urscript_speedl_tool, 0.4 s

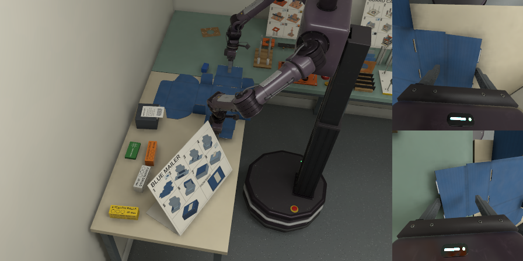R 203 1529 1805, -7 93 -37, -17 -37 -91, 86. L 113 1538 1322, 4 98 19, -18 20 -96, 86. Base. Camera 2382, 0 76 65, 100 0 0

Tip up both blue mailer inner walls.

speedl(in_tool([0.003, 0.096, -0.053, 0.31, 0.01, -0.01]), a=5) # right
rq_move(56) # right
speedl(in_tool([0.001, -0.082, -0.087, 0.06, 0.01, -0.01]), a=5) # left
rq_move(56) # left
set_base([0.000, 0.000, 0.000])
